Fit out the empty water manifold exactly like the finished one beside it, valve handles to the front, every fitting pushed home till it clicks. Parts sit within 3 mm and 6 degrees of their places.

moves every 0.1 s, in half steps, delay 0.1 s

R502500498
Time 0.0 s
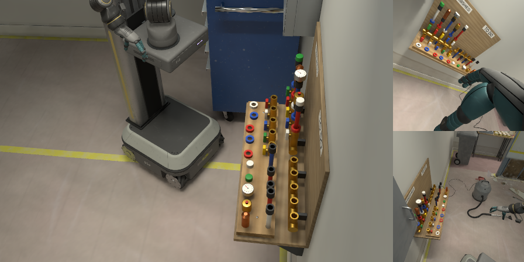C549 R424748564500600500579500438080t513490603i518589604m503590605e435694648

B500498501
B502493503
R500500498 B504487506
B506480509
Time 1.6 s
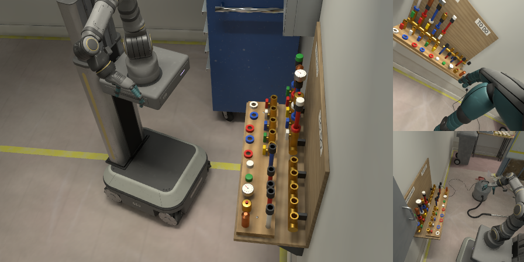C549 R425748498500600500590500457080t513490603i518589604m503590605e417694582

B521430533
B521430533
B521431533
B520433532
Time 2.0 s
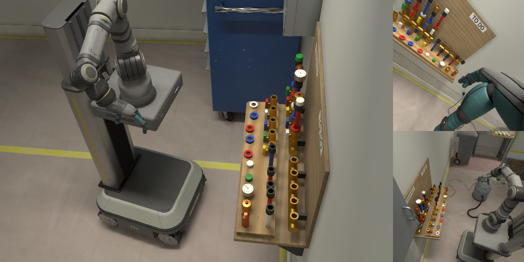C549 R430748469500600500594500467080t513490603i518589604m503590605e414694552

B520435531
B519438529
B518441528
B516445526
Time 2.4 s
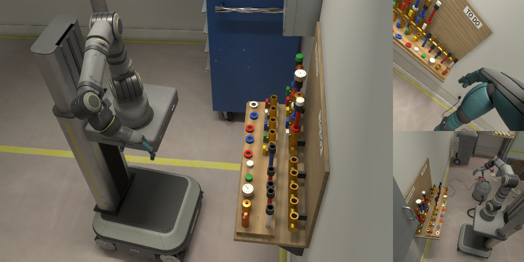C549 R438748443500600500597500475080t513490603i518589604m503590605e414694525

B515449524
B513454521
B512459519
B510465516
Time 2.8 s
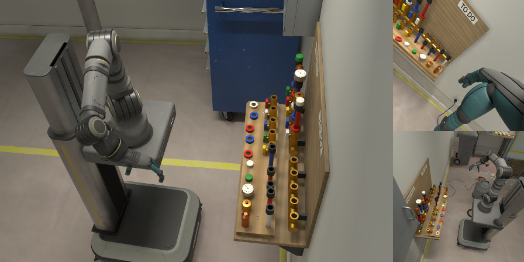C549 R444748425500600500598500482080t513490603i518589604m503590605e416694505

B508472514
B506478511
B504484507
B503491504
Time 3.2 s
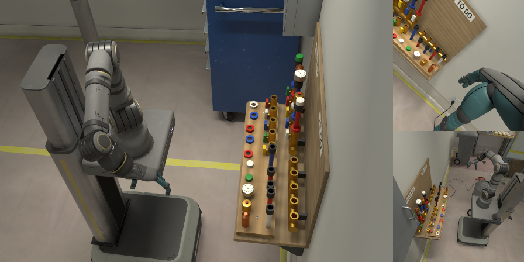C549 R448748416500600500599500485080t513490603i518589604m503590605e417694494

hold
hold
hold
hold
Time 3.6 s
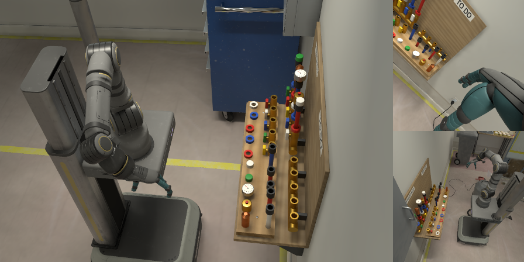C549 R449748415500600500599500485080t513490603i518589604m503590605e417694494

hold
R502502500
R502514500e500514500
R502532500e500532500
R502548498e500546500
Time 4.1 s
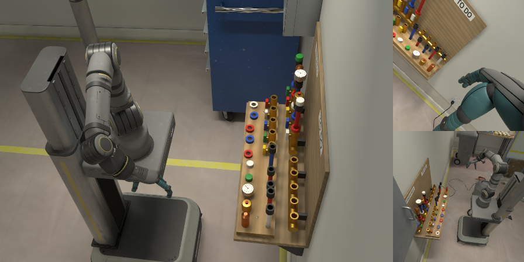C549 R449750415500600500599500485080t513490603i518589604m503590605e417696494

R502552498e500550500
R502544498e500548500
R502528500e500534500
hold
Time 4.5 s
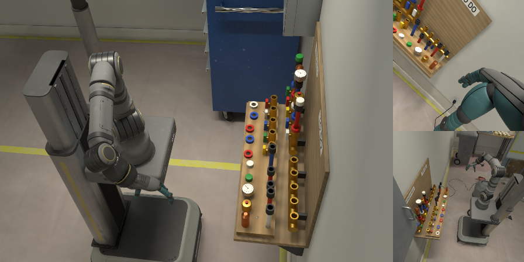C549 R449758415500600500599500485080t513490603i518589604m503590605e417705494

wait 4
Ri501500500
Rm501500500
Ri502500500m502500500
hold
hold
hold
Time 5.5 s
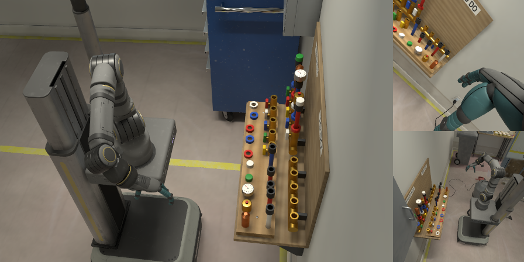C549 R449758415500600500599500485080t513490603i520589604m505590605e417705494

hold
R522502505t500501500i500497501m500499500
R545506512t500506501i500491501m500493500
R578510524t500511501i500486501m500488500
R603514533t500515501i500488500m500488500
R618516543500502500500t500513500i500490500m500488500
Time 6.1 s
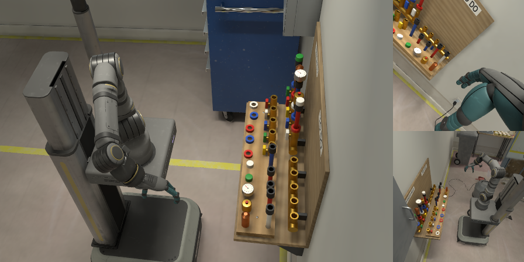C549 R458759418500600500599500485069t513497604i520578606m505581605e417705495

R621516547500504500500t500512500i500490500m500488500
R620516553t500505500i500496500m500490500
R618518559500504498500t500505500i500496500m500495500
R615520565500506498500t500505500
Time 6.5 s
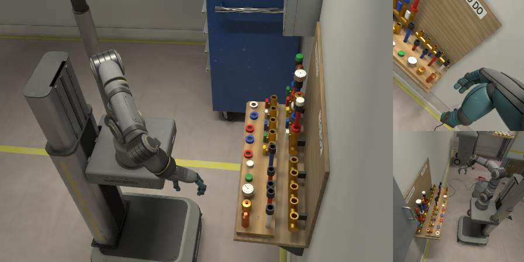C549 R479762426499600500599501483046t513509605i520568606m505568605e417705497

R612520568498508498500t501516498i500492499m500494499
R608520574498508498500t500501500i500499500m500498500
R603522579500508498500m500499500
R598522587500510498500m500502500
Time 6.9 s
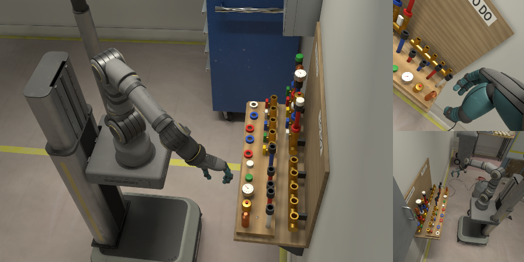C549 R498766439500600499598500479034t513518604i520564605m505564605e419705497

R592524590498510498500i500501500
R585524597499512496500m500501500
R580526603499512496500
R573526608500514496500
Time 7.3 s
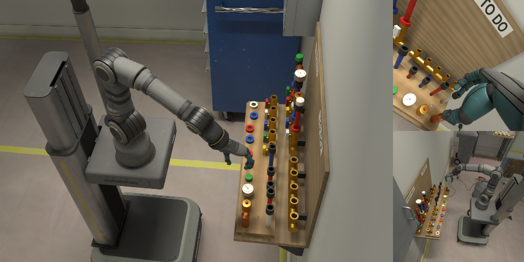C549 R514770455501600498596498473041t513513605i520566605m505566605e422705498

R567526611500516498500
R558526614500516498500
R552526615500516496500
R546528619500516496500
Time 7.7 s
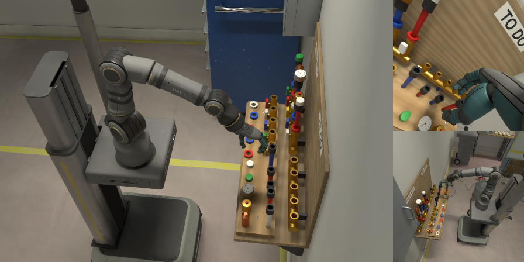C549 R525775475502600498593497464041t513512605i520566605m505566605e426705497

R539530622500518496500
R535530623499518496500
R531530623499516496500
R525532624499516496500
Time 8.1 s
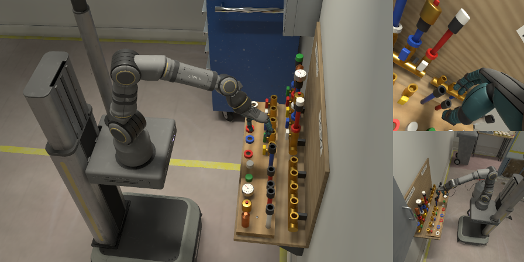C549 R532780497503600497589496455041t513512605i520566605m505566605e435707495

R521534624500516496500
R519536623500514498500e581532510
R519540623500512498500
R519542621500510498500
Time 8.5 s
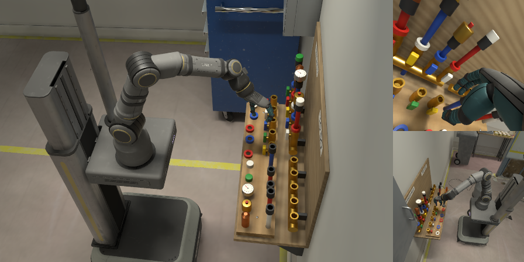C549 R536787519505600496585494447041t513512605i520566605m505566605e449712497

R521546620500508498500
R526550612
R532554601
R533548577
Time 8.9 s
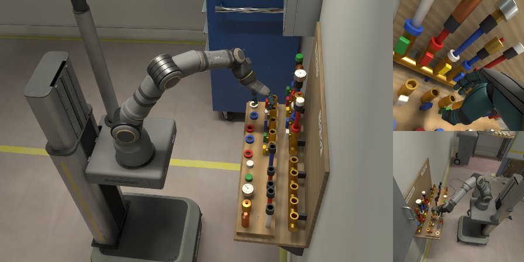C549 R540795540505600496582494443041t513512605i520566605m505566605e462722506

R530536550500500498500
R521520525
hold
hold
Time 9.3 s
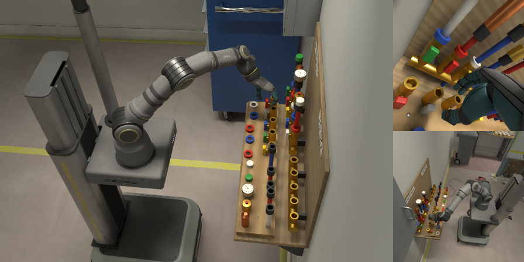C549 R545801549505600496582493443041t513512605i520566605m505566605e468729511

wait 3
R500498496
hold
R500498496
hold
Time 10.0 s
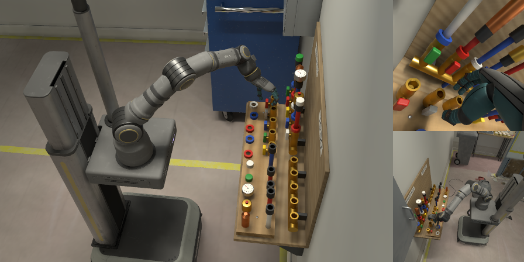C549 R545801549506600496582493443041t513512605i520566605m505566605e468728511

hold
R510506497
R520516499
R531532498500502500500
R532542498
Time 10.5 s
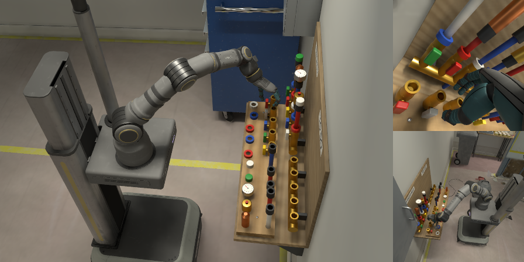C549 R548803549506600496582493443041t513512605i520566605m505566605e470731512

R525544497
R514536498502502500500
R506522497
hold
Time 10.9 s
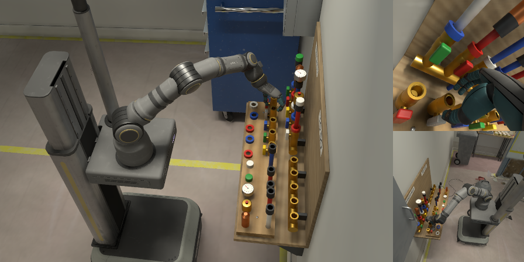C549 R551810548505600496581493442041t513512605i520566605m505566605e473736513

hold
hold
R500508498t500503500i500497500m500497500
R500516500t500505500i500495500m500495500
R500518500t500505500i500495500
